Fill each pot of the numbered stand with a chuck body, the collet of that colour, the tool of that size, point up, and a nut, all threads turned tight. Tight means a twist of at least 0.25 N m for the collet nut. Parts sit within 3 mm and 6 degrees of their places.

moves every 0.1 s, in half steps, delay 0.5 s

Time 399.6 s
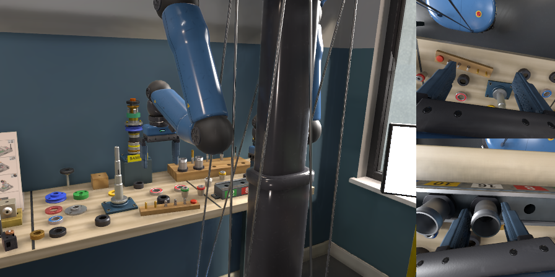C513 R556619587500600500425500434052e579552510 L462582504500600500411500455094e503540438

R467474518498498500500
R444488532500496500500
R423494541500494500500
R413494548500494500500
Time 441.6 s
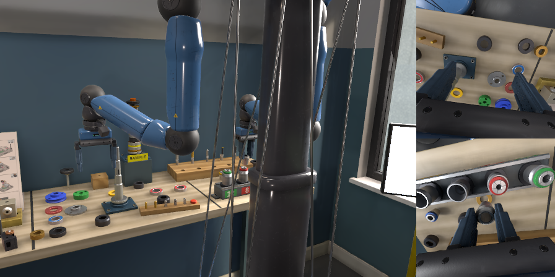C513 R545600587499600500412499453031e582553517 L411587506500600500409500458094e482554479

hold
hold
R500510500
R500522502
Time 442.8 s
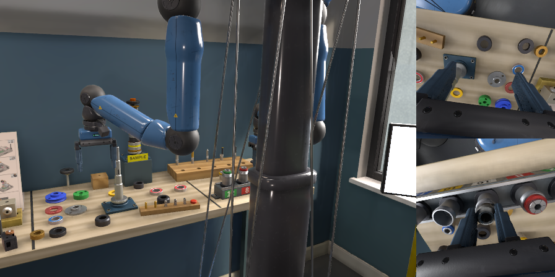C513 R557609586500600500412500453031e583552511 L411587506500600500409500458094e482554479

R500500500
R500496498
R500482498
R496470501
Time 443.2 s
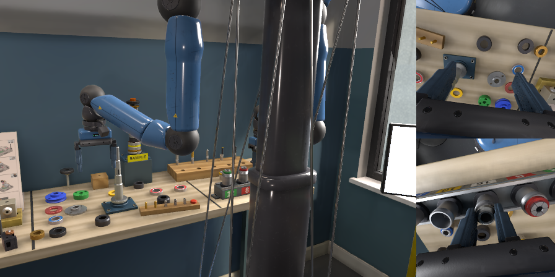C513 R557610586500600500412500453038e583552511 L411587505500600500409500458094e482554479

R479474515
R458486531
R437496546
R421504556
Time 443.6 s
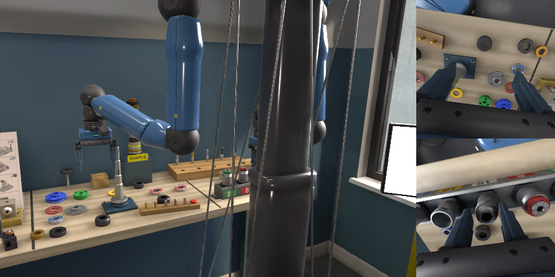C513 R557609586500600500412500453044e583552510 L411587506500600500409500458094e482554479

R415512559
R415520559
R419530556
R424540551
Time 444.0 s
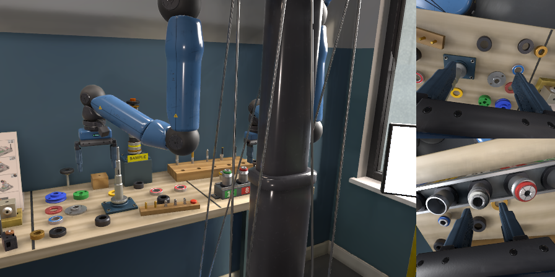C513 R551605590500600500412500453044e582553515 L411587505500600500409500458094e482554479

R438546542
R456550531
R476544518
R492532508
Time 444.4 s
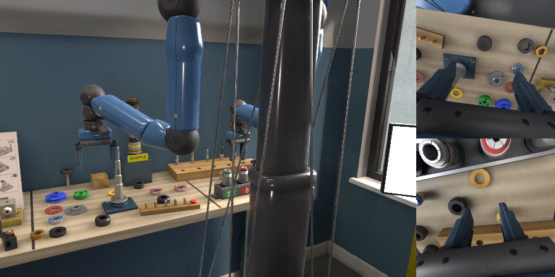C513 R532608603501600500412501453044e574553533 L411587506500600500409500458094e482554479

R499516502
hold
hold
hold
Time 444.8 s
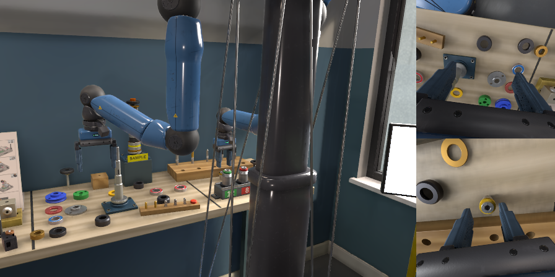C513 R520619612501600500412501453044e564550545 L411587506500600500409500458094e482554479

R502516500
R502528500
R500524500
R500516500500500500460
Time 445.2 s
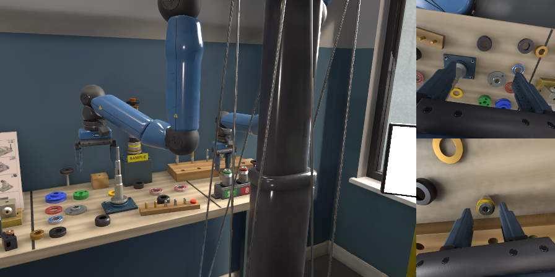C513 R519622612500600500412500453044e563550547 L411587505500600500409500458094e482554479

R501510498500500500460
R500504500500500500460
hold
hold
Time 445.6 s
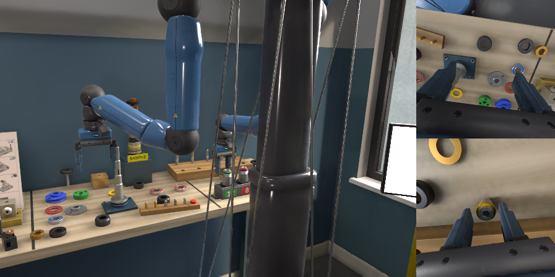C513 R519626612500600500412500453044e563550547 L411587506500600500409500458094e482554479

R500500500500500500467
hold
hold
hold
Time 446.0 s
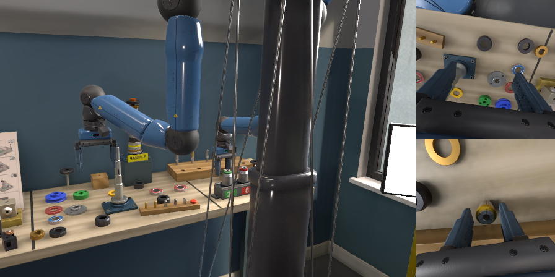C513 R519628612500600500412500453040e563550548 L411587505500600500409500458094e482554479

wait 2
R500472500
R502444500
R511434495
R526434490
R552434484
R575440478
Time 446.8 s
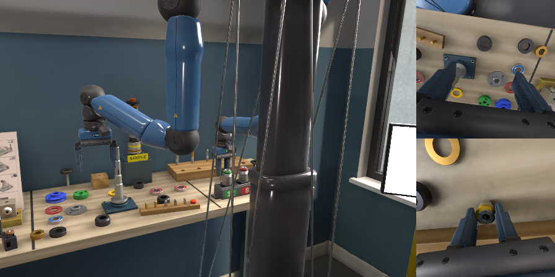C513 R519627612501600500412500453032e563549548 L411587506500600500409500458094e482554479

R588452473500500500500
R594462471
R598472470
R600480470
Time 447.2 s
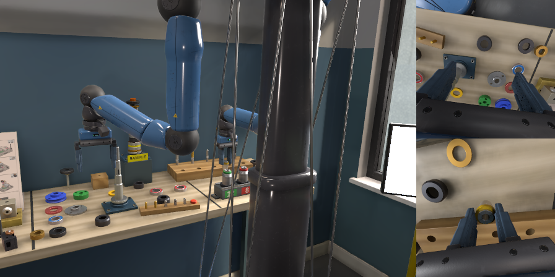C513 R523613611500600500412500452032e566551544 L411587506500600500409500458094e482554479

R602486470
R600492470
R590498472
R576502476
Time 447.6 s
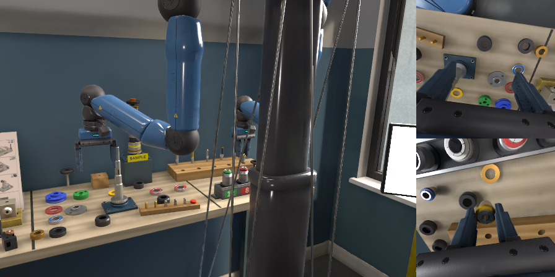C513 R543603605499600500412500453032e574553534 L411587506500600500409500458094e482554479

R554506483
R529506493
R512504499
hold
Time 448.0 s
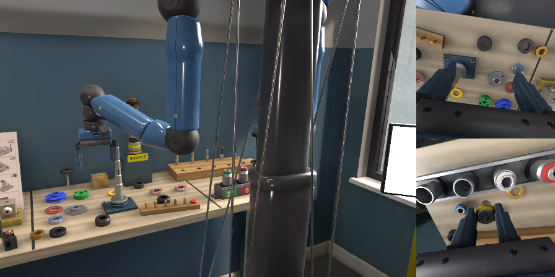C513 R564600599499600500412500453032e579554522 L411587506500600500409500458094e482554479

hold
hold
R500508500
R500522500
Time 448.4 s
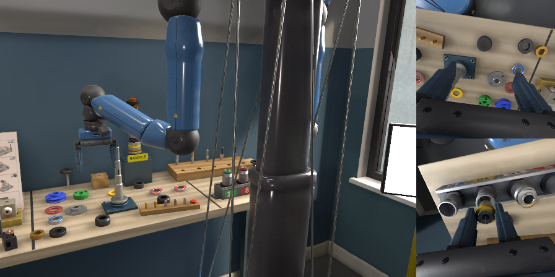C513 R574601596500600500412500453032e578553517 L411587505500600500409500458094e482554479

R500534498
R500540500
R500530500
R500514500500500500512
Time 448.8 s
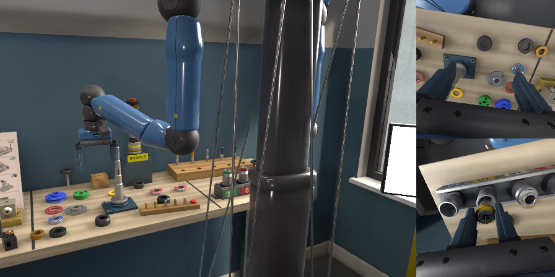C513 R574601596500600500412500453032e578553517 L411587506500600500409500458094e482554479

R500504500
hold
hold
hold
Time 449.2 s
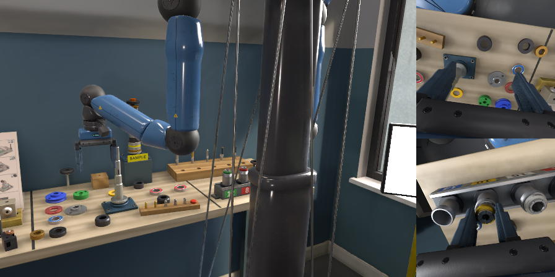C513 R574609596500600500412500453032e578553516 L411587506500600500409500458094e482554479

hold
R500496500
R500480500
R500464500
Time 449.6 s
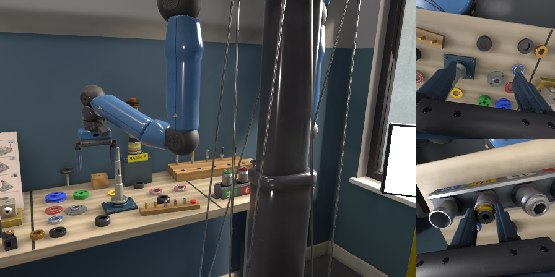C513 R574610596500600500412500453036e578553516 L411587505500600500409500458094e482554479

R500460508
R501464520
R502480545
R501504566
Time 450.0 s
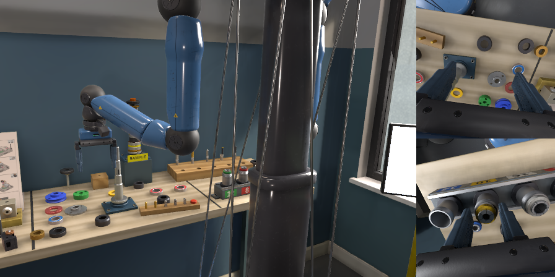C513 R574609596500600500412500453044e578553516 L411587506500600500409500458094e482554479

R501536574
R502558569
R502568551
R501568531
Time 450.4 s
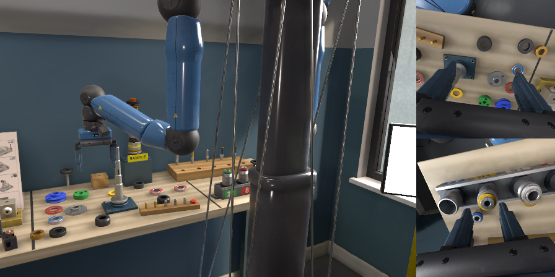C513 R574601599500600500412500453044e578553519 L411587505500600500409500458094e482554479

R501556512
R501540504
R500522500
hold
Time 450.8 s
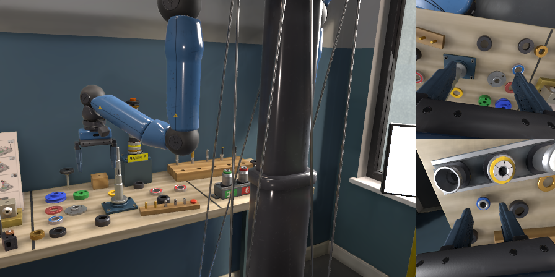C513 R575610614500600499412500453044e577553533 L411587506500600500409500458094e482554479

R500500500
R500500500
R500502500
R500514500
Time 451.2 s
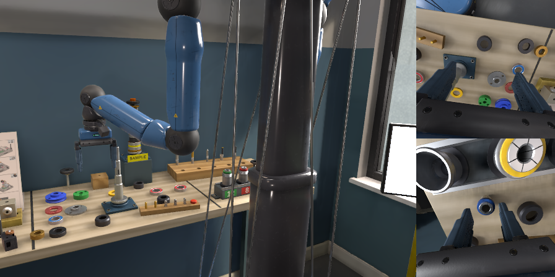C513 R575622617500600500412500453044e577553538 L411587505500600500409500458094e482554479

R500524500
R500524500
R500518500500500500460
R500510500500500500460
R500504500500500500460
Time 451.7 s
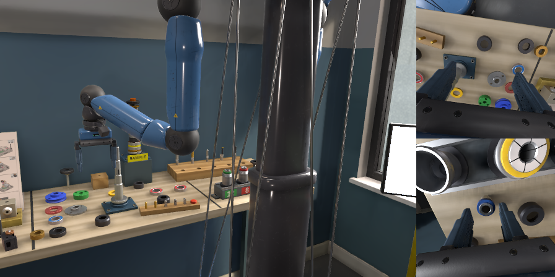C513 R575622617500600500412500453044e577553538 L411587506500600500409500458094e482554479

hold
hold
R500498500500500500467
hold
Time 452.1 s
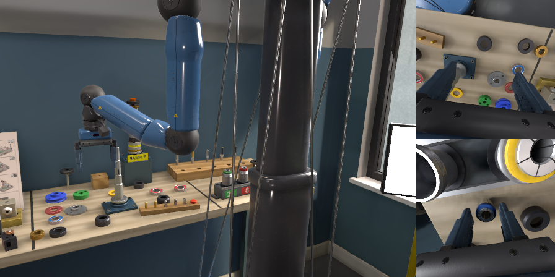C513 R575627617500600500412500453044e577553539 L411587506500600500409500458094e482554479

hold
hold
hold
hold
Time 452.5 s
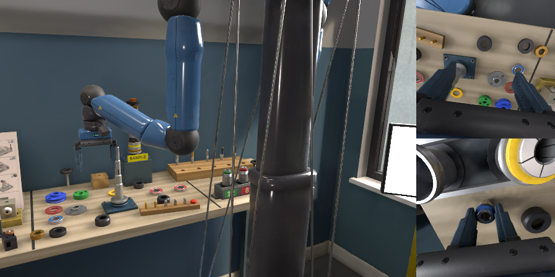C513 R575628617500600500412500453032e577553539 L411587505500600500409500458094e482554479

hold
R500498500
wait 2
R500470500
R502444500
R505432495
R508432492
R519430485500500500500
R534430478
R548440468
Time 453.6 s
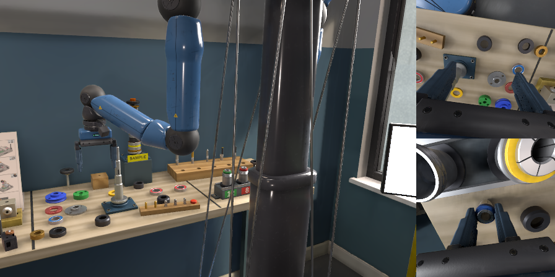C513 R575625618500600500412500453032e577553539 L411587506500600500409500458094e482554479

R554454460
R552474461
R544492467
R528502481
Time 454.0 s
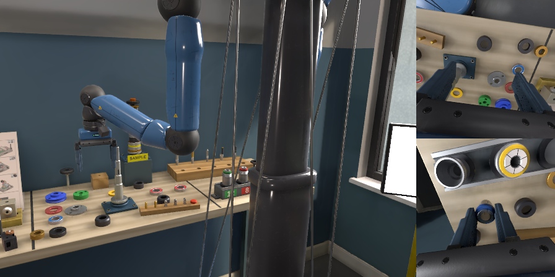C513 R577610616500600500412500453032e578553536 L411587506500600500409500458094e482554479

R513506493
hold
hold
hold
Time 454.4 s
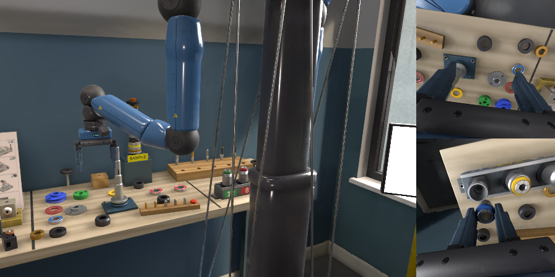C513 R588600608500600500412500453032e578554529 L411587506500600500409500458094e482554479

hold
R500510500
R500522500
R500534500
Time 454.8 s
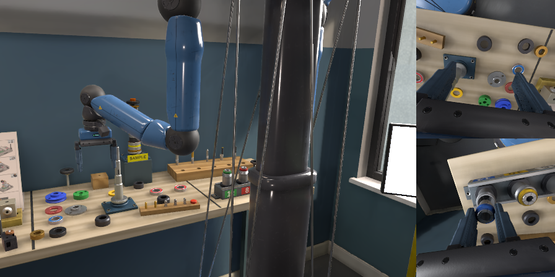C513 R592601605500600500412500453032e578554528 L411587506500600500409500458094e482554479

R500540500
R500530498
R500514498500500500512 L502500501
R500504500 L518500516
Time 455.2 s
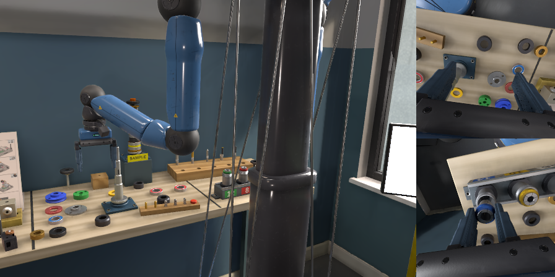C513 R592603606500600500412500453032e578554528 L411587505500600500409500458094e482554479

R500498500 L537498532
R500480500 L561496547
R499466504500502500500 L580496553
R487472524500508500500 L591494544
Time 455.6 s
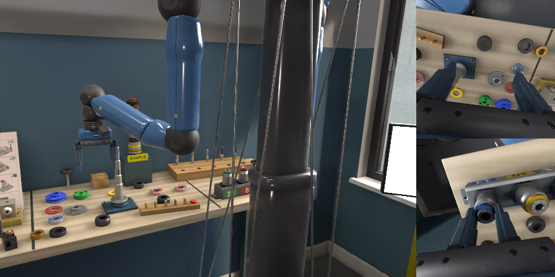C513 R592610605500600500412500453032e578554527 L411587506500600500409500458094e482554479

R474484547500514500482 L596492531
R459490571500520500500 L600488513
R450492590500524502500 L598484497
R445496595500526502500 L592480480
